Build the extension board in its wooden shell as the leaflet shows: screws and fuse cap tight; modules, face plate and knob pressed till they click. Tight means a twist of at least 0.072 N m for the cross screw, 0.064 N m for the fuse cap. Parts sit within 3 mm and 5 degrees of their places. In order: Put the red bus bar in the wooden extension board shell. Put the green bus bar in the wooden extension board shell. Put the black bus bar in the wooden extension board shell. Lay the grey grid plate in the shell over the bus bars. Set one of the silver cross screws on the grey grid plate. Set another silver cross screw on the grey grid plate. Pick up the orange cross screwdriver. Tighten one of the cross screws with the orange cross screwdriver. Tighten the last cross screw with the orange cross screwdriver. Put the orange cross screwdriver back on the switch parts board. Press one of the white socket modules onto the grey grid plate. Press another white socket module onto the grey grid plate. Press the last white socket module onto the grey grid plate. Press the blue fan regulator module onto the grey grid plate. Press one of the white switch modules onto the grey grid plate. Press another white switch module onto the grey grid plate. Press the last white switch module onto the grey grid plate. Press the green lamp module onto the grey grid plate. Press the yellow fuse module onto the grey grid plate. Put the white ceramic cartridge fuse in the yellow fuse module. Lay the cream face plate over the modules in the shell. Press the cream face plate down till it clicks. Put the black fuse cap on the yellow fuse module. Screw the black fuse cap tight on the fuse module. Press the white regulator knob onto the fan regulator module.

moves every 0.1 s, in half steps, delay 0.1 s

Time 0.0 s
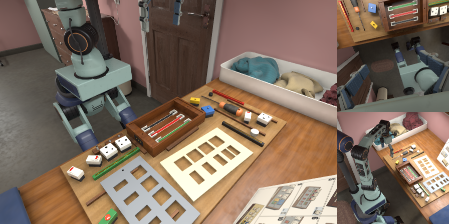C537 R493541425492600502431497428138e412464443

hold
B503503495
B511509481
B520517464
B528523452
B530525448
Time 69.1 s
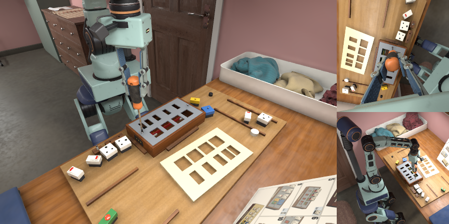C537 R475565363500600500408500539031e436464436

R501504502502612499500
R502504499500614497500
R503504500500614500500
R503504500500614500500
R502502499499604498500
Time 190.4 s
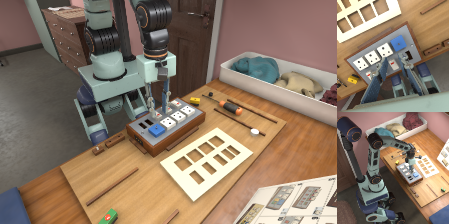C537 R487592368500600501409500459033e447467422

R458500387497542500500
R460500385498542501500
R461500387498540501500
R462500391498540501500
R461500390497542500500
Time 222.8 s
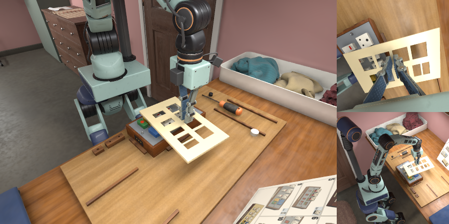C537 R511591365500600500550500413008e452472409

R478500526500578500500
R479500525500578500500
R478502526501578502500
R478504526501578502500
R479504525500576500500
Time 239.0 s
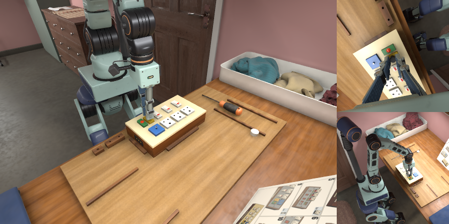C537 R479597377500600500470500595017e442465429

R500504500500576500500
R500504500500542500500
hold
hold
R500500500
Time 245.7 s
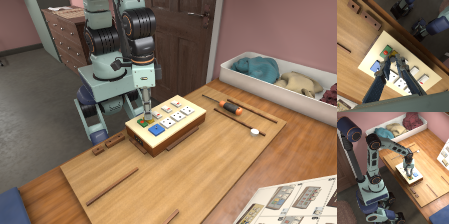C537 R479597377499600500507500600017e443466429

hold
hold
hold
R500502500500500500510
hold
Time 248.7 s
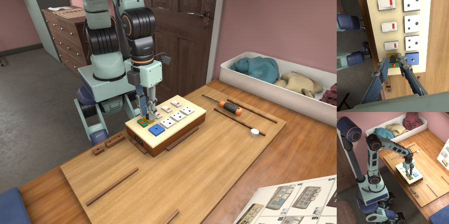C537 R480597377500600500589500455028e441466428

R500500500500440500500
R500500500500470500473
hold
hold
R501500502500500500500
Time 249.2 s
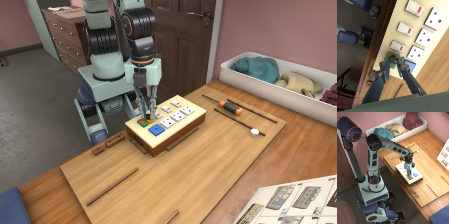C537 R480597377500600500599500483018e441466427

hold
hold
hold
hold
R500502500500548500500
R500502500500596500500
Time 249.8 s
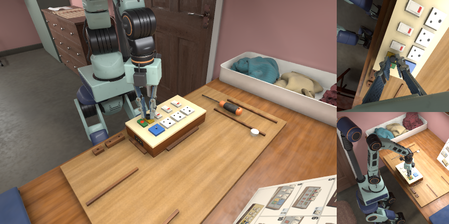C537 R480597377500600500598500479017e441466428

R500502500500612500500
R500502500500612500500
R500502500500614500500
R502502499500612500500
R502502499500612500500
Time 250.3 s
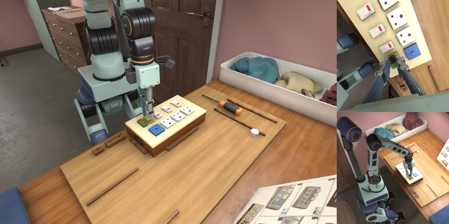C537 R479597377500600500529500404017e442466428

R502502499500612500500
R502502499500612500500
R502502499502612499500
R502502499502612499500
R502502499500608500500
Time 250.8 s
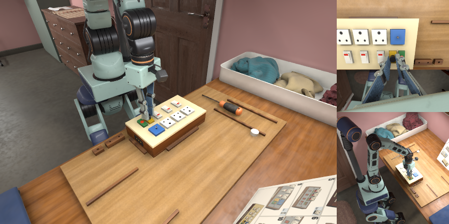C537 R479597377500600500438500422017e442466428

R502502499500584500500
R500502500500560500500
R500502500500550500500
R500502500500548500500
R500502500500548500500
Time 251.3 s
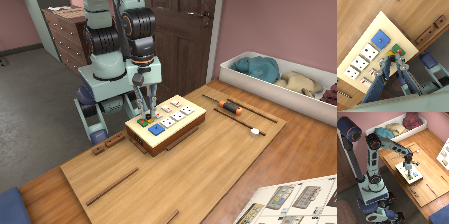C537 R479597377500600500401500489017e442466428

R500502500500546500500
R500502500500546500500
R500502500500544500500
R500502500500534500500
R500500500500494500500
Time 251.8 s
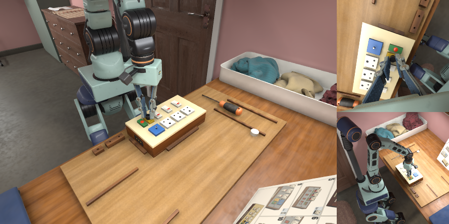C537 R480597377500600500405500531017e443466428

hold
hold
hold
hold
R500500500500500500510
hold
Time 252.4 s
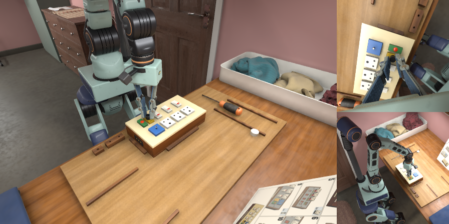C537 R480597377500600500403500526017e443466429

hold
hold
hold
hold
R510480500500502500500
R524462498500504500514
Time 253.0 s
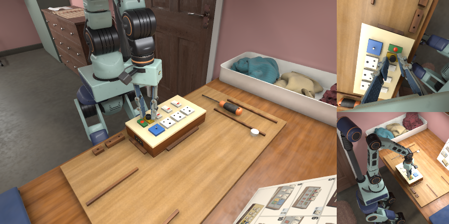C537 R480595377500600500404500527028e442465429

R561468496500510500500
R599484494500516500500
R621496493500518500500
R627498493500520500500
R631498492500520500500
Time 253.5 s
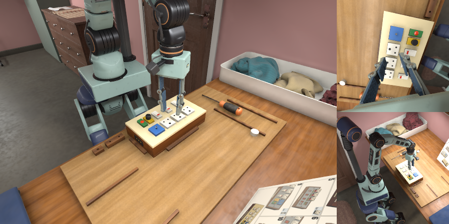C537 R507591375499600500409499541042e453469422

R630500491500520497500
R627500491500520497500
R627500491499520498500
R631500492499520498500
R629502492499520496500
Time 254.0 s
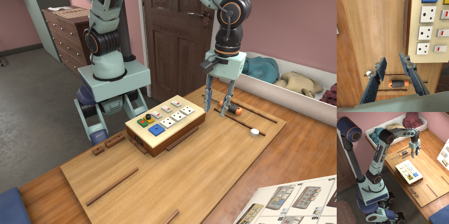C537 R543591373498600501418498557042e476480412

R627508491499520496500
R622518490499520498500
R599542494499518498500
R569560495497516497500
R536556493497512497500
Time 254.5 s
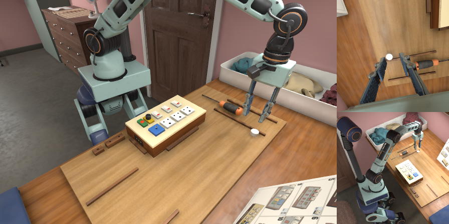C537 R572599371498600500430499571042e498501408

R515542496500508497500
R500522497500504497500
R499506498
hold
hold
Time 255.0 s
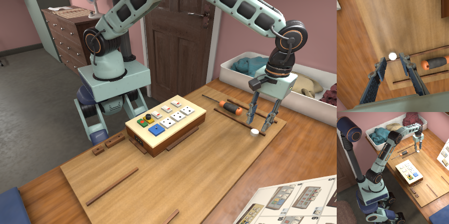C537 R574605371500600500433500574042e500504408

R499510498
R500522497
R500534497
R500536497
R500530500
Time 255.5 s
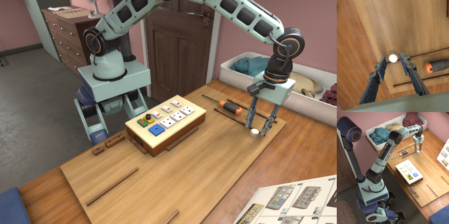C537 R573610371499600500432500574042e501505407

R500520500
hold
hold
R500500500500500500460
hold
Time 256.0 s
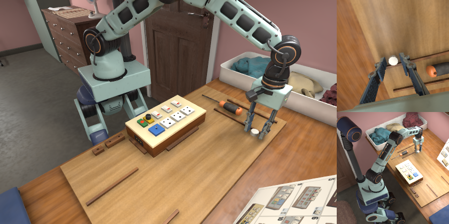C537 R573614371500600500432500574042e502507406

hold
hold
hold
hold
hold
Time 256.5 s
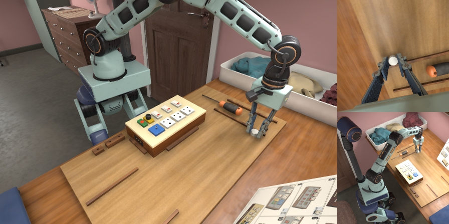C537 R573614371500600500432500574026e502507406

hold
R500476500
R496448501
R482418500
R461408496
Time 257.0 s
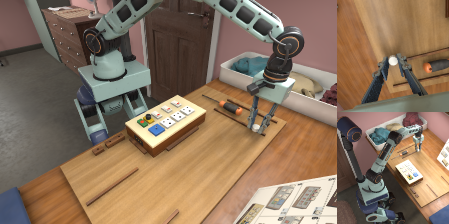C537 R573606371500600500432500574026e500504407

R428424492
R397450492
R380476490
R375492490
R375500490
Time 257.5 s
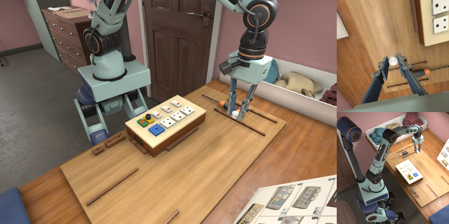C537 R544591368501600500432501574026e478482412

R375500490
R373502488
R375502487
R373500488
R376500488
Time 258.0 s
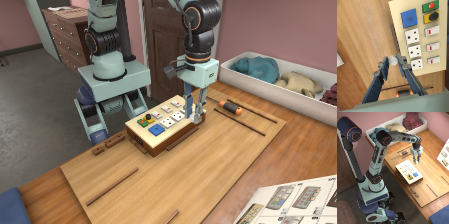C537 R510591365501600500432500574026e458471418

R387504490500498503500
R407508491
R435512494
R461512496
R482510497
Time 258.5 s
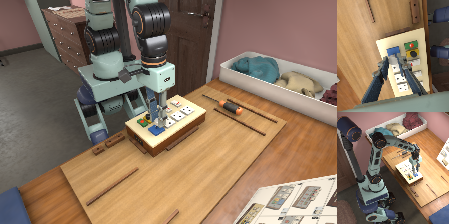C537 R487593363500600500432500573026e449468421

hold
R500500500
hold
R500500500
R500506500
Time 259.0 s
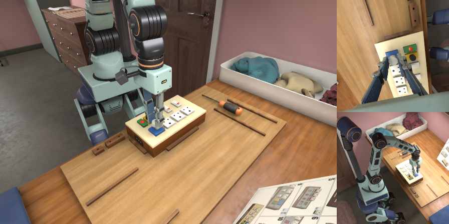C537 R486594363499600500432500573026e449468421

R500512500500502500500
R500516500
R500516500
hold
hold
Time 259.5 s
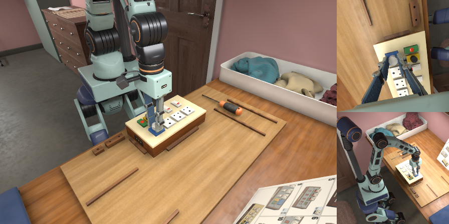C537 R486597363499600500432499574026e451469419

R500500500
hold
hold
R500504500
R500508500
R500508500
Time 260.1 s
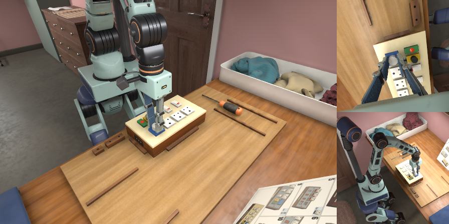C537 R486598363499600500432500574026e451469419

R500510500
R500512500
R500512500
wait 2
R500508500
R500504500
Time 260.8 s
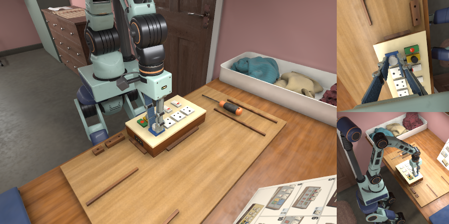C537 R486598363499600500432500574026e451469418

hold
hold
R500500500
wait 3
R500500500500500500510
hold
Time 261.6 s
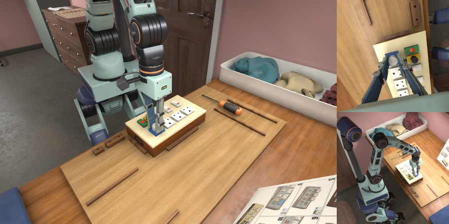C537 R486598363499600500432499574028e451469419

hold
hold
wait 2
R500480500
R500456500500500500540
R500434500500500500540
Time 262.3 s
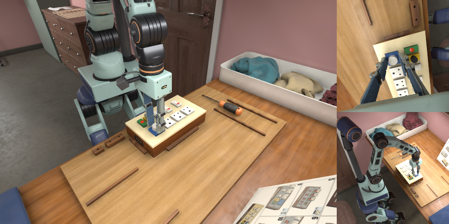C537 R486596363499600500432499574036e450469419

R500424500500500500540
R499426498500500500536
R499436498
R500454500
R500472500
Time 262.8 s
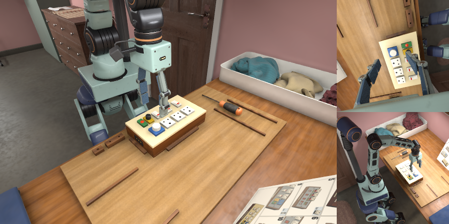C537 R486576363500600500433500574080e443465429

R500488500
R500496500
hold
hold
hold
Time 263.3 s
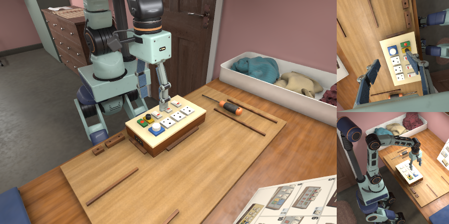C537 R486573363500600500432500574080e442465429

hold
hold
hold
hold
hold
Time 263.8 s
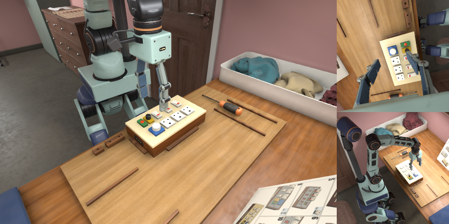C537 R486573363499600500432500574080e442465429

done
